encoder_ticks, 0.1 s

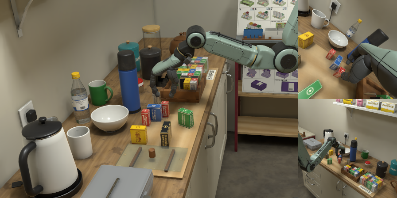R joints -1 14 100 -9 -76 13, 674 -1 113, 3 -1 -100, 97 -22 3, 20, tips 19 29 148, 20 84 150, 8 53 89, -13 48 79. Torso joints 786. Camera 598 1454 776, 9 -90 -42, -99 -5 -9
2036,2207,3186,1945,1184,2195,20,19,29,148,20,84,150,8,53,89,-13,48,79,786

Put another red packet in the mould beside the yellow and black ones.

2036,2202,3177,1947,1202,2198,20,19,28,148,19,83,150,8,52,89,-13,49,79,786
